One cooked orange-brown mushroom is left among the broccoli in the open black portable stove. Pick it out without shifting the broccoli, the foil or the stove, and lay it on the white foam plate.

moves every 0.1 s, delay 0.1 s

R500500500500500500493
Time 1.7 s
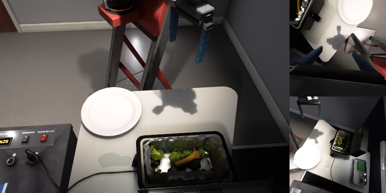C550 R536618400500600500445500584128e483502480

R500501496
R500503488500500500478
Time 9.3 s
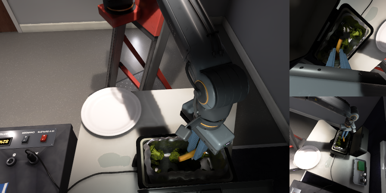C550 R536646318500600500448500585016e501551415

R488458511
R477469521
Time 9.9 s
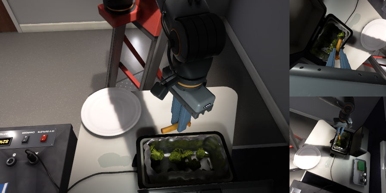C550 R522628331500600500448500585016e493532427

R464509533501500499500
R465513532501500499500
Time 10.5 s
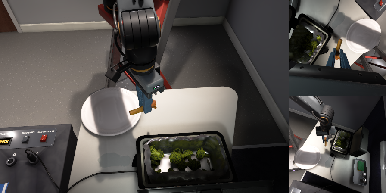C550 R499637352505600502448501585016e481517442

R468522530
R468522530501500499500
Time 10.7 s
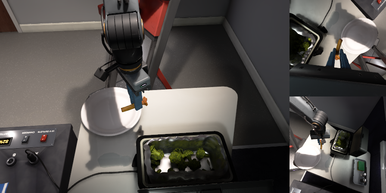C550 R494641357506600503448501585016e478515445

R468523530502500498500
R468523530502500498500
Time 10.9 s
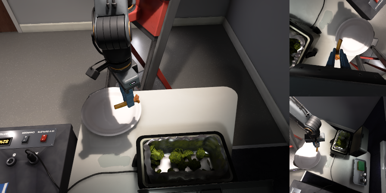C550 R485647365508600504448501585016e475514447

R469525529
R471527527501500499500
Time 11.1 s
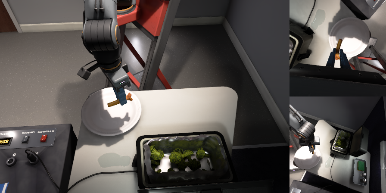C550 R480651370509599505448501585016e472513448

R476529522501500499500
R482529517
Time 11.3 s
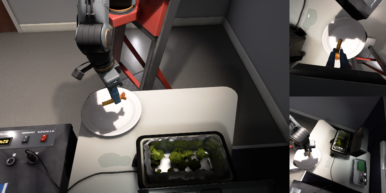C550 R472659377510599506448501585016e469513448

R489524511
R494516506
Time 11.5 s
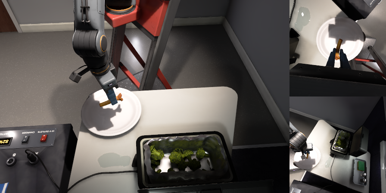C550 R470664380511599506448501585016e467514446

R498508502
hold
